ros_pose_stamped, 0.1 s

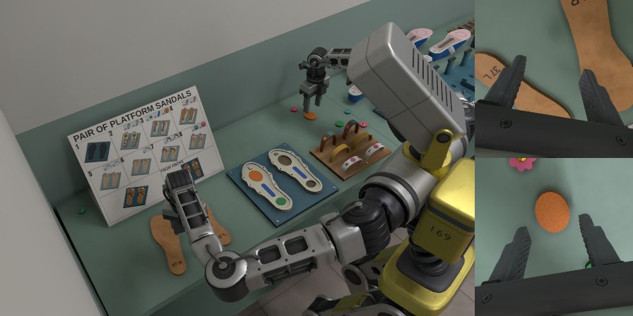R 571 -344 52, 0 1 -100, -10 -100 -1, 54. L 472 370 64, 0 0 -100, 88 48 0, 59. Base. Camera -143 780 1060, 51 -51 -70, -72 -69 -3
right_pose: {position: {x: 0.5707, y: -0.3444, z: 0.0516}, orientation: {x: -0.999, y: 0.049, z: -0.001, w: 0.003}}
right_gripper: {position: 0.0537}
left_pose: {position: {x: 0.4718, y: 0.3697, z: 0.0640}, orientation: {x: -0.509, y: -0.861, z: 0.000, w: 0.001}}
left_gripper: {position: 0.0593}
base: {forward: 0.0000, left: 0.0000, turn_left: 0.000}

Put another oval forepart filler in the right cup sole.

right_pose: {position: {x: 0.5705, y: -0.3441, z: 0.0517}, orientation: {x: -0.999, y: 0.048, z: -0.002, w: 0.002}}
left_pose: {position: {x: 0.4809, y: 0.3908, z: 0.0593}, orientation: {x: -0.389, y: -0.921, z: 0.000, w: 0.001}}
base: {forward: 0.0000, left: 0.0001, turn_left: 0.000}
